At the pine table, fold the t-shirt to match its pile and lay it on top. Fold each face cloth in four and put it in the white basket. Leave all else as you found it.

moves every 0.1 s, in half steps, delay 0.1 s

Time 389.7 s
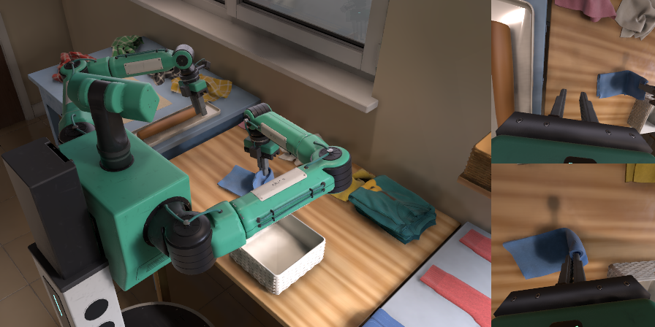C538 R518757559510599492580488441003e556691484 L460736618524596487566474429027e355697614

R527528476506500508500
R526528479505500506500
R526532479505500506500
R525532480505500506500
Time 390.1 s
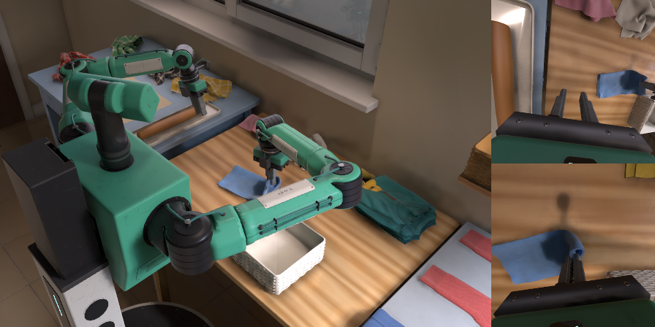C538 R524763555504600497581495441003e562695475 L460736618524596487566474429027e355697614

R522532480505500506500
R519530482505500506500
R517526483505500506500
R516520487505500506500
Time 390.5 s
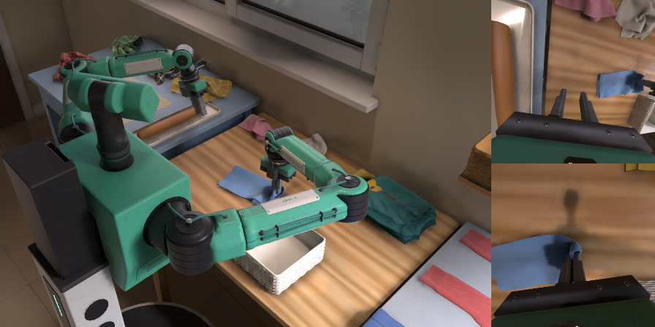C538 R529770552500600500581500441003e565700468 L460736618524596487566474429027e355697614

R513518487506500508500e510512474
R511514491505500506500
R508508494504500505500
hold
